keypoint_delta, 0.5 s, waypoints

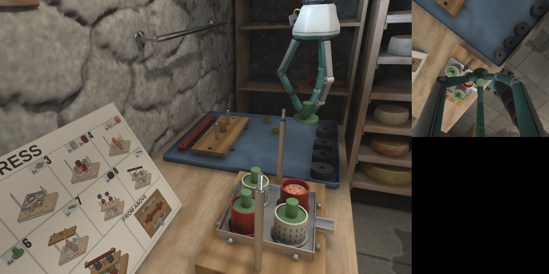R 208 213 566, 0 100 0, 97 0 -26, 16, tips 0 -14 199, 13 8 199, -12 7 199. Base. Camera 453, -3 43 90, 100 6 0

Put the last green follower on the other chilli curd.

R464575418515500491487500506t500512496i483491493m517491493 B500500500
